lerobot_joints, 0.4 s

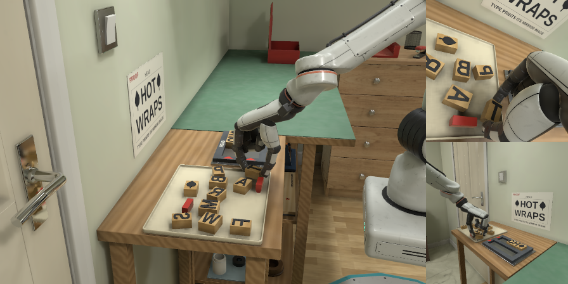R joints -25 -16 138 -55 44 63, 470 108 836, 0 0 -100, 94 -33 0, 20, tips 21 38 176, 22 97 178, 9 62 91, -14 58 81, -31 59 74. Torso joints 342. Base. Camera 286 1058 1320, 27 -88 -39, -96 -29 -1
{"j1.pos": -25.3, "j2.pos": -16.3, "j3.pos": 138.4, "j4.pos": -54.6, "j5.pos": 44.2, "j6.pos": 63.0, "grip.pos": 15, "thumb_x.pos": 21.4, "thumb_y.pos": 37.6, "thumb_z.pos": 176.4, "index_x.pos": 21.6, "index_y.pos": 96.6, "index_z.pos": 177.8, "middle_x.pos": 9.1, "middle_y.pos": 61.9, "middle_z.pos": 91.4, "ring_x.pos": -14.3, "ring_y.pos": 58.3, "ring_z.pos": 81.2, "little_x.pos": -30.7, "little_y.pos": 58.8, "little_z.pos": 73.5, "t1.pos": 342.1, "forward.pos": 0.0, "left.pos": 0.0, "turn_left.pos": 0.0}

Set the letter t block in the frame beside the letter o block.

{"j1.pos": -23.2, "j2.pos": -18.8, "j3.pos": 135.9, "j4.pos": -50.8, "j5.pos": 46.4, "j6.pos": 53.9, "grip.pos": 4, "thumb_x.pos": 22.3, "thumb_y.pos": 44.2, "thumb_z.pos": 174.7, "index_x.pos": 22.4, "index_y.pos": 89.7, "index_z.pos": 176.0, "middle_x.pos": 9.1, "middle_y.pos": 63.9, "middle_z.pos": 89.4, "ring_x.pos": -14.3, "ring_y.pos": 60.3, "ring_z.pos": 79.2, "little_x.pos": -30.2, "little_y.pos": 58.8, "little_z.pos": 73.2, "t1.pos": 342.1, "forward.pos": 0.0, "left.pos": 0.0, "turn_left.pos": 0.0}
